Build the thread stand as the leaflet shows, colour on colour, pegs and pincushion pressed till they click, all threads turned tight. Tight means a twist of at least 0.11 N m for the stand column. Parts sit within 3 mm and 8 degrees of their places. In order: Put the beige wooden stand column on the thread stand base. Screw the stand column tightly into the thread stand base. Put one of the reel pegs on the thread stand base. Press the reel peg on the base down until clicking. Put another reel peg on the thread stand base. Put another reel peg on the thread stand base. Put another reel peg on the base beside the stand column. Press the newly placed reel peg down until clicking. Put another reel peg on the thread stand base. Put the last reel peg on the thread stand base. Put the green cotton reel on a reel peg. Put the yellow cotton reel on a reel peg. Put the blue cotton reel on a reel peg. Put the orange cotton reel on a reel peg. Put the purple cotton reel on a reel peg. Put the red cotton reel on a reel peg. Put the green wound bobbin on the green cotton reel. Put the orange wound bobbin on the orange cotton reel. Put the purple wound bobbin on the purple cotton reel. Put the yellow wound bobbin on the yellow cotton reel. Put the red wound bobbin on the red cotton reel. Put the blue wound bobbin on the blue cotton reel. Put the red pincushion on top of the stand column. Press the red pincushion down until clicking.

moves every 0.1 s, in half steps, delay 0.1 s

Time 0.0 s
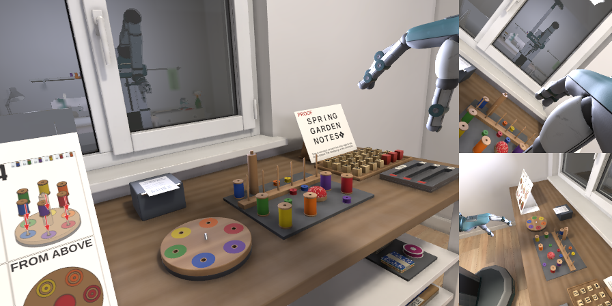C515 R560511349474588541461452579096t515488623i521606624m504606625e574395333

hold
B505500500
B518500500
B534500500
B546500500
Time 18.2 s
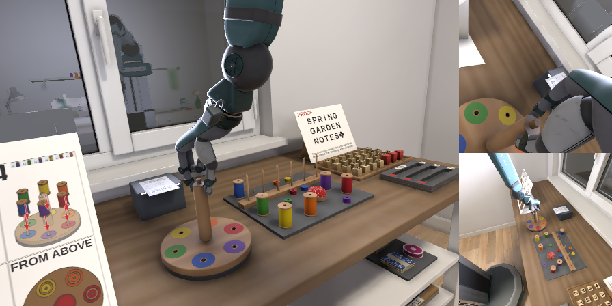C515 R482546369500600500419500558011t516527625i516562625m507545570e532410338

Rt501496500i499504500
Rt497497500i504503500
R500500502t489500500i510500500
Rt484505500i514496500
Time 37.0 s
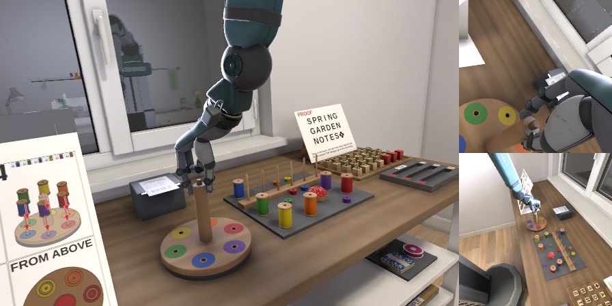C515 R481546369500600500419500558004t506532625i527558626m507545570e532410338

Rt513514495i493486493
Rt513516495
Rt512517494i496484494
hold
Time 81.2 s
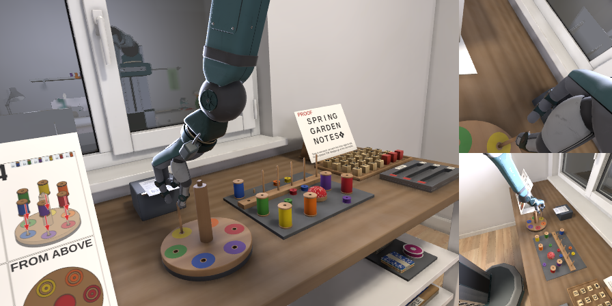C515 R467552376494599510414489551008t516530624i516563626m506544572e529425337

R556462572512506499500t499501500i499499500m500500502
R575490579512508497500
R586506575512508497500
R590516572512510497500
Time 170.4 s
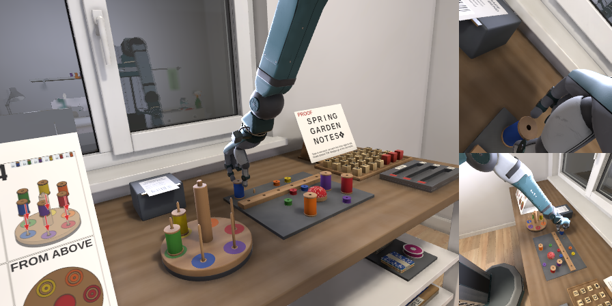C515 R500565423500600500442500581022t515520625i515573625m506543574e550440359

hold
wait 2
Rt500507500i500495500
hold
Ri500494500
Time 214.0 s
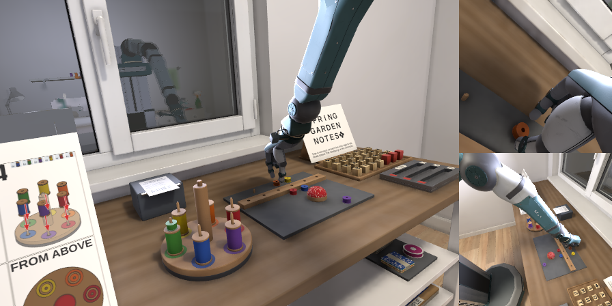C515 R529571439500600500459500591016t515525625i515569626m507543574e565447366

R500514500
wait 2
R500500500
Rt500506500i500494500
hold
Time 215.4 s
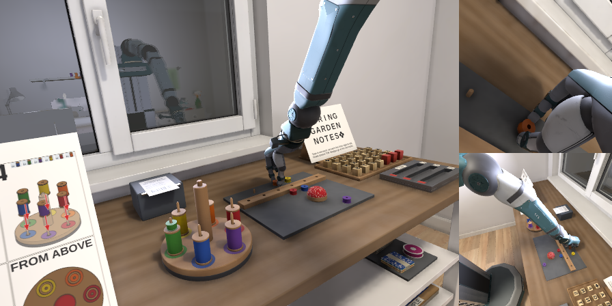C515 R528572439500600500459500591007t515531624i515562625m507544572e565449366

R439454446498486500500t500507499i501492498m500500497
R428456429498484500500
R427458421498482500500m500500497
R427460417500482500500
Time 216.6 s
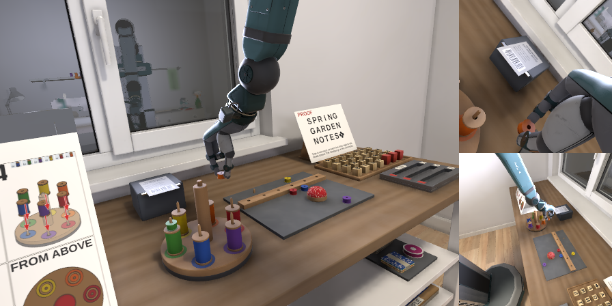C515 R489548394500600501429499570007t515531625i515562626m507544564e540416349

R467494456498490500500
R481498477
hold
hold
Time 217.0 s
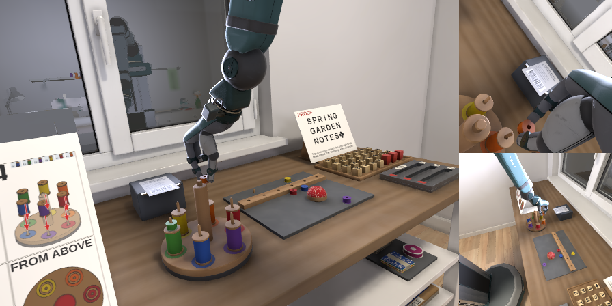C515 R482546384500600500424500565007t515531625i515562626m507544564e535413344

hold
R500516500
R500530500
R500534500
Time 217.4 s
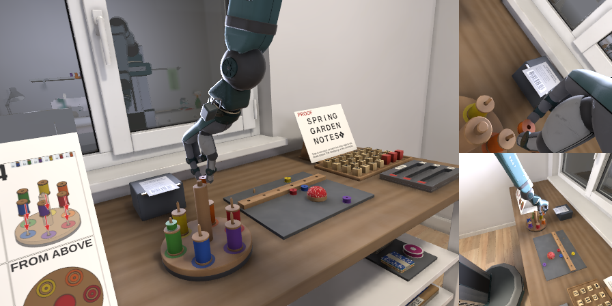C515 R482547384500600500424500565007t515531625i515562626m507544564e535414344

R500530502
R502528500
R502524500
R502524500
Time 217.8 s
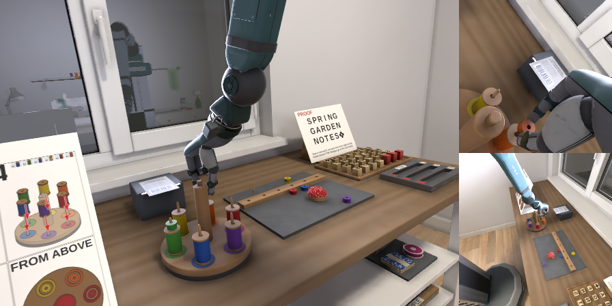C515 R482553384500600500424500565007t515531625i515562626m507544564e534421344

R500524502
R500516500
R500506500
hold
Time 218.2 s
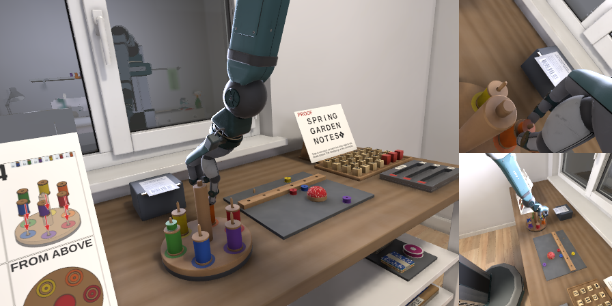C515 R482558384500600500424500565007t515531625i515562626m507544564e534425345

Rt502508498
Rt501506499i501495499
R500500500t500502500i500498500
Rt500499500i500501500
R500500500t500497500i500503500
Rt500495500i500505500
Rt500494499i500506499m500499503
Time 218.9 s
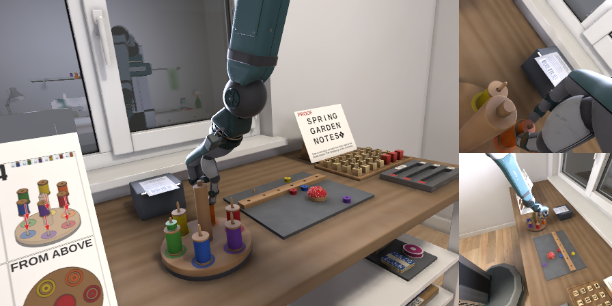C515 R482558384500600500424500565009t515529625i515563626m507544564e534425345

Rt500497499i500504499m500499507
Ri500501500m500499507
R504498502m499501506
R515492511500504500500m499500502
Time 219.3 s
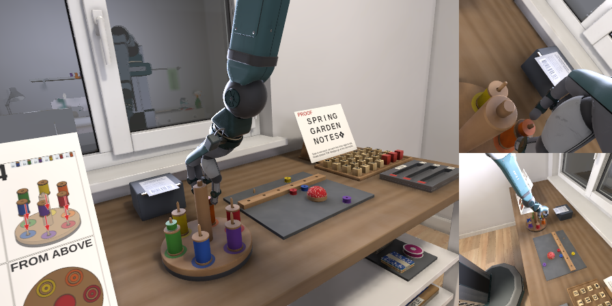C515 R482558384500600500424500565016t515525624i515569625m507543570e534425345

R531486524500508500500m500500502
R558488536500512500500m500500502
R584494541500516500500
R600500540500520500500m500501501
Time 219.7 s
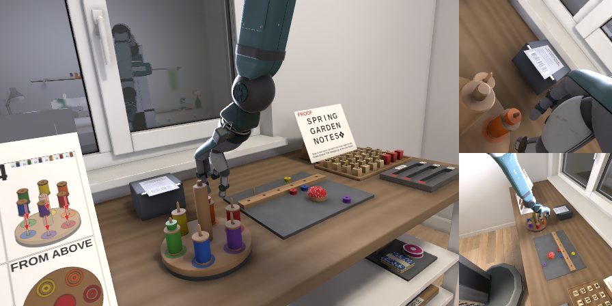C515 R488556388500600500427500568016t515525624i515568626m506543573e537422348

R608504537500520500500
R610508529500520500500
R613508527500522500500
R615508523500522500500
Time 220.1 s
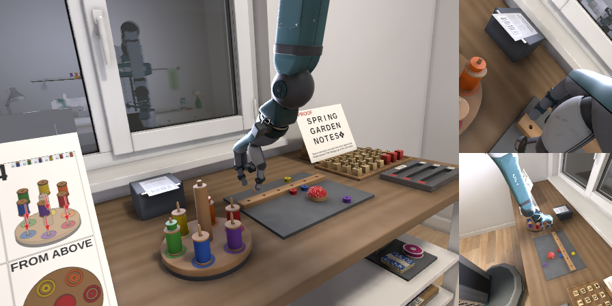C515 R510556395500600500438500578016t515525624i515568626m506544574e546419356

R615510521500522500500
R615512519500522500500
R613514517500522498500
R615514515500524498500
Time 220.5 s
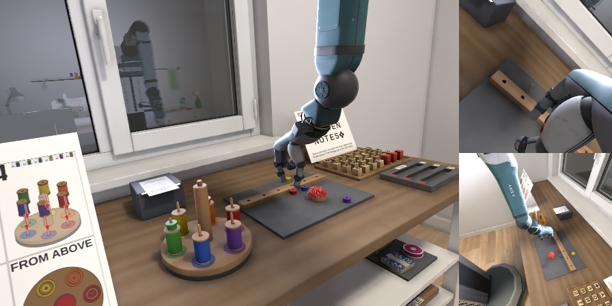C515 R533558399499600500452500588016t515525624i515568626m506544574e558419363

R615516513500524500500
R610522511500524500500
R598528510500522500500
R571530510500516498500
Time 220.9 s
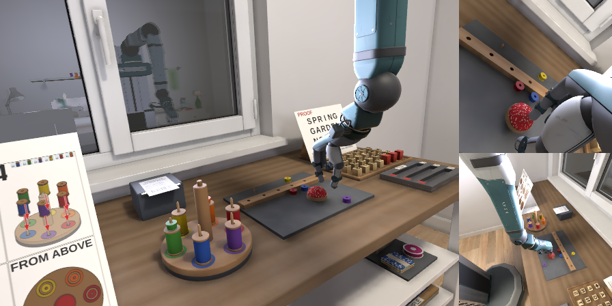C515 R556562402500600500467500595016t515525624i515568626m506544574e571421370

R542530507500508498500
R520518503
hold
R502500502
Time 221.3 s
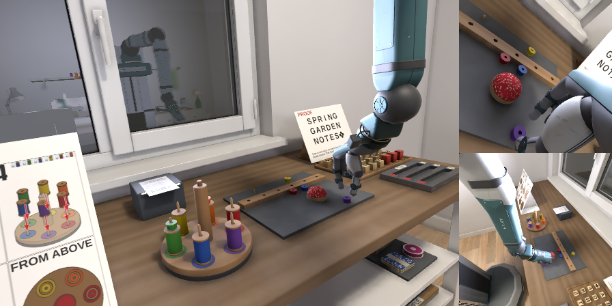C515 R566568403500600500475500597016t515525624i515568626m506544574e578427372

hold
R500502500
R500512500
R500524500
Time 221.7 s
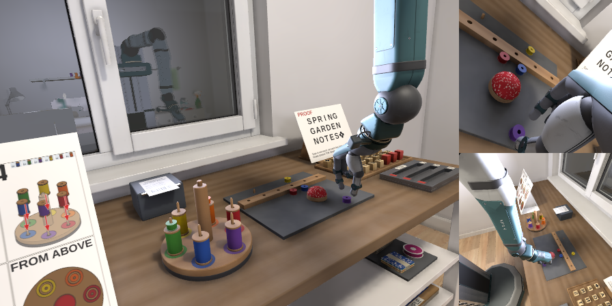C515 R566568403500600500475500597016t515525624i515568626m506544574e578427372

R500530500
R500526502
R500514500
R500504500
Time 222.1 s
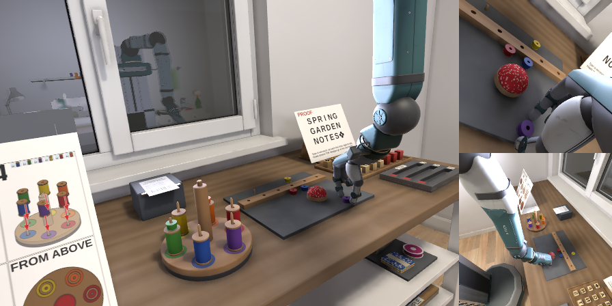C515 R566574404500600500475500597016t515525624i515568626m506544574e578432372

hold
hold
Rt500504501i500494500
hold
Rt500504500i500494499
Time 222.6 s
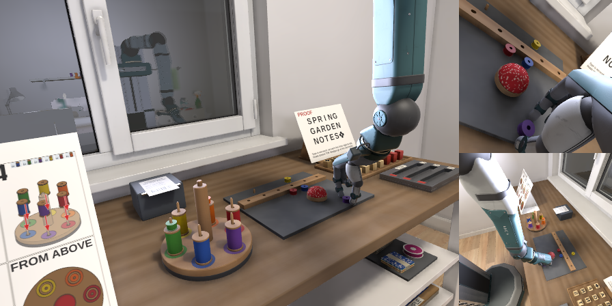C515 R566574403500600500475500597013t515527625i515566626m506544574e578433372

Rt500506500i500493500
hold
Rt500503499i500498499
Rt501507497i501495497m500500497
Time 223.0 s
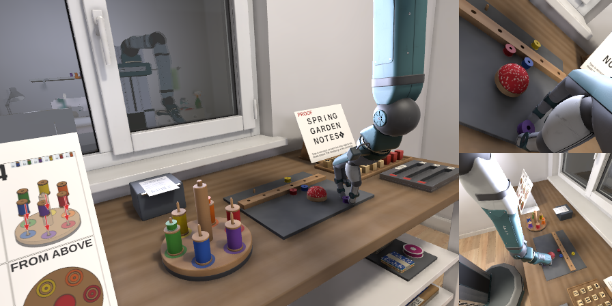C515 R566574403500600500475500597008t515530625i515561627m506544574e578433372

Ri501494497
R498498498t500508498i501492498m500500497
R487488491500498500500m500500497
R471478484500492500500m500500497
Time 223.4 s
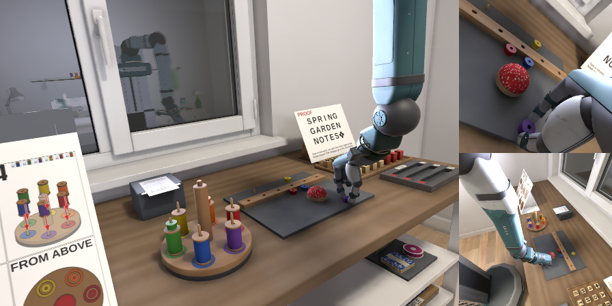C515 R566573403500600500475500597007t515530624i515561625m507544571e578433372

R448470471500486500500t501508499m500500497
R429468456500480500500
R415464449500476500500m500500497
R411464444500476500500
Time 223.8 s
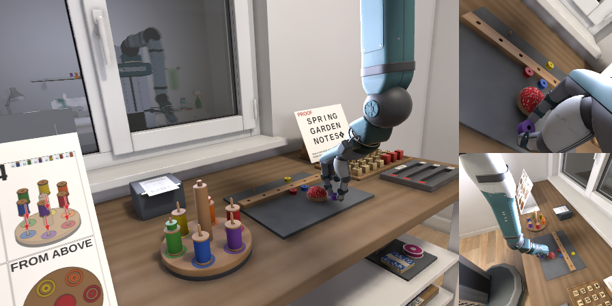C515 R554567396500600500464500593007t515530625i515561626m507544568e570427370

R409464444500474502500
R407464444500474502500t501508498m500500498
R407464444500474500500
R407464442498474500500
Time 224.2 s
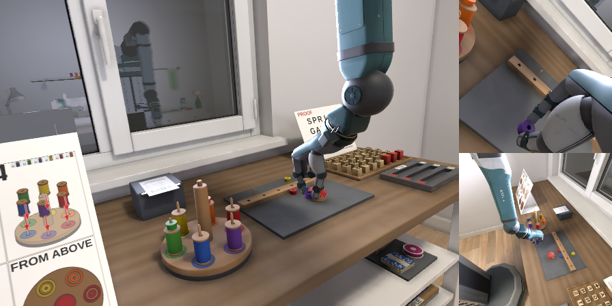C515 R536559385500600501447500585007t515530625i515561626m507544565e556420363

R407462442498474500500
R405464442500474502500
R405466442500474502500
R407468442498476500500
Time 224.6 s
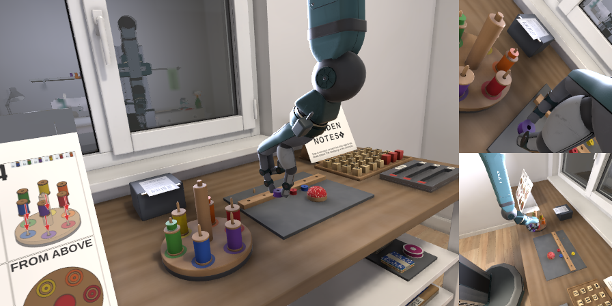C515 R517552373500600501432499573007t515531625i515561626m507544565e544412352

R411470444498478500500
R419476447500480500500
R434484458500484502500
R456494471500488500500
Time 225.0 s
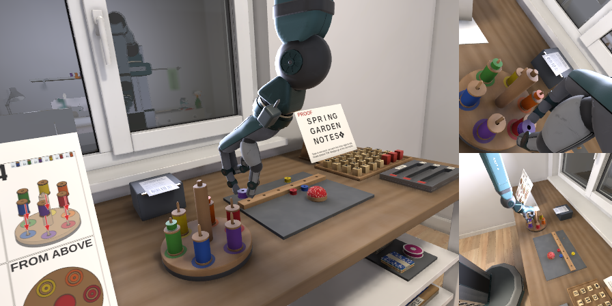C515 R500546363500600500421500561007t515531625i515561626m507544565e535407341

R477498485
hold
R498500496
hold
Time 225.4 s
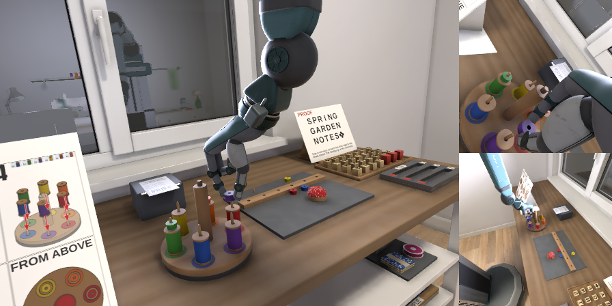C515 R495546360500600500419500558007t515531625i515561626m507544565e533406338

R500502500
R500514502
R500528502
R500534500
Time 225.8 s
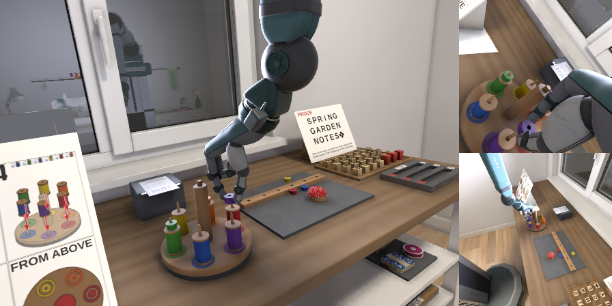C515 R495548360500600500419500558007t515531625i515561626m507544565e533407338

R500530500
R500526500
R502524500
R500524500
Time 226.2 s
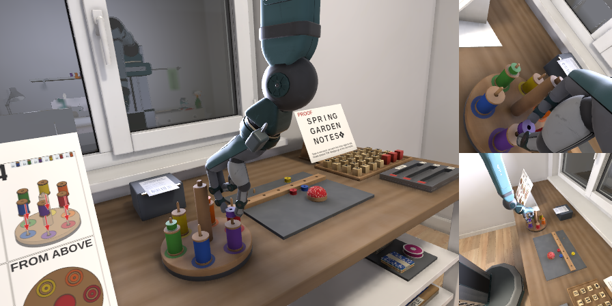C515 R495554360500600500419500558007t515531625i515561626m507544565e531414339

R502524500
R500516500
hold
hold
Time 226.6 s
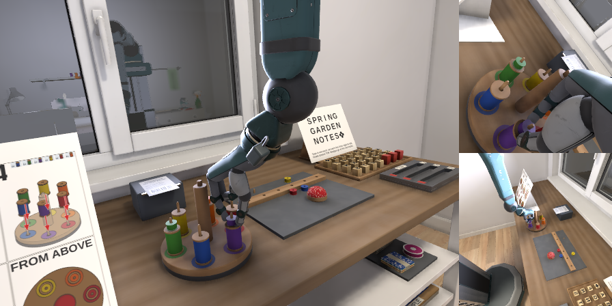C515 R495558360500600500419500558007t515530625i515561626m507544565e531418339

Rt501506498i501494498
Rt500502500i500498500
Rt500499500i500501500
Rt500497500i500503500
R500500500t500495500i500505500
Rt501494500i500507500m500499504
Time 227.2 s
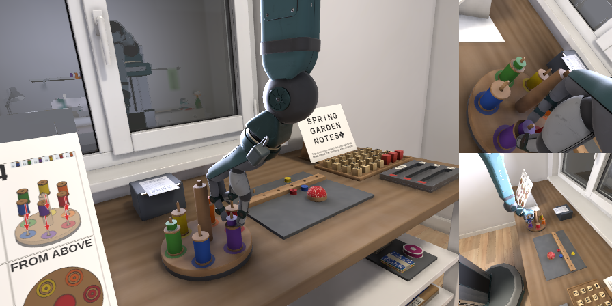C515 R495558360500600500419500558011t515528625i515563626m507544564e531418339

Rt501497500i500505500m500500504
Rm500500504
Rt500501500
Ri500499500m500500502
R504498502m500500502
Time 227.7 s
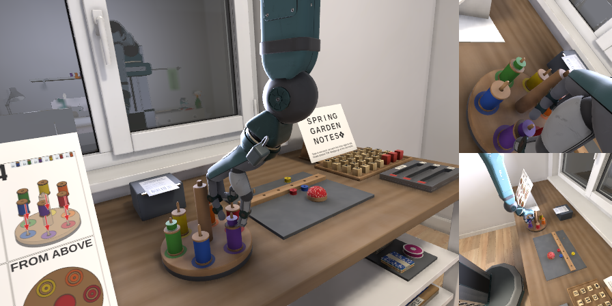C515 R495558360500600500419500558017t515524625i515569626m507544569e531418339

R513492511500504500500
R527488522500508500500m499500502
R543490545500516500500m499500502
R556496568500520500500m500500502
